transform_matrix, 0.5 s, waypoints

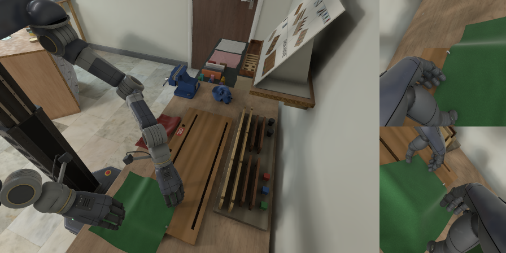R 481 -189 123, 0 0 -100, 94 34 0, 64, tips 15 7 124, 21 86 125, 4 86 125, -13 86 122, -28 89 109. L 607 -44 44, 0 0 -100, -71 71 0, 55, tips 15 -14 125, 21 -85 126, 4 -83 125, -13 -85 122, -27 -86 109. Base. Camera 776 -279 720, -23 64 -74, 94 35 1
right matrix: -0.340 0.940 0.002 0.481 0.940 0.340 -0.004 -0.189 -0.005 0.000 -1.000 0.123; gripper: 0.064; thumb: 0.015 0.007 0.124; index: 0.021 0.086 0.125; middle: 0.004 0.086 0.125; ring: -0.013 0.086 0.122; little: -0.028 0.089 0.109
left matrix: -0.706 -0.708 0.003 0.607 -0.708 0.706 0.000 -0.044 -0.002 -0.002 -1.000 0.044; gripper: 0.055; thumb: 0.015 -0.014 0.125; index: 0.021 -0.085 0.126; middle: 0.004 -0.083 0.125; ring: -0.013 -0.085 0.122; little: -0.027 -0.086 0.109
base: 0.000 0.000 0.000

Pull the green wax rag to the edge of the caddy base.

right matrix: -0.340 0.940 0.002 0.481 0.940 0.340 -0.004 -0.189 -0.004 0.000 -1.000 0.123; ring: -0.013 0.087 0.122; little: -0.028 0.090 0.109
left matrix: -0.706 -0.708 0.003 0.607 -0.708 0.706 0.000 -0.043 -0.002 -0.002 -1.000 0.039; gripper: 0.060; thumb: 0.015 -0.009 0.124; index: 0.021 -0.084 0.126; middle: 0.004 -0.085 0.126
